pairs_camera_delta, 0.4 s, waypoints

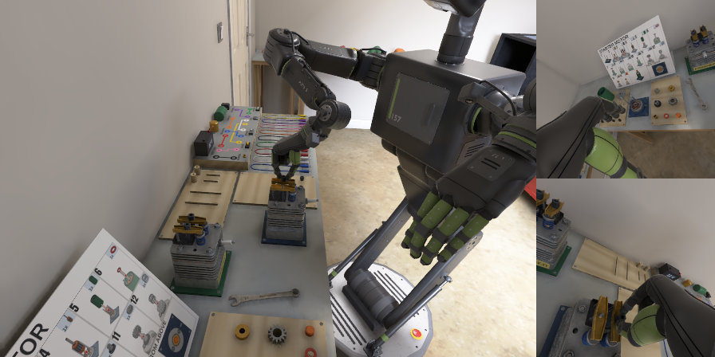R 45 -9 861, -4 83 56, -92 -25 30, 2, tips 14 36 124, 16 59 126, 6 45 62, -10 43 56, -22 42 51. L 253 78 451, -2 83 56, 90 -23 36, 96, tips 15 12 123, 21 -106 124, 4 -106 125, -13 -107 122, -28 -104 102. Base. Camera 652, 2 -83 -56

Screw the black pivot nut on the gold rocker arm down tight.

R: position x=+0 y=+0 z=-2 rotation rx=+0.1 ry=-0.7 rz=-0.4 grip=-1 thumb thumb_x=+3 thumb_y=+8 thumb_z=-2 index index_x=+1 index_y=-9 index_z=-3 middle middle_x=+0 middle_y=+0 middle_z=+0 ring ring_x=+0 ring_y=+0 ring_z=+0 little little_x=+0 little_y=+0 little_z=+0 | L: position x=+0 y=+0 z=+0 | base forward=+0 left=+0 turn_left=+0.0
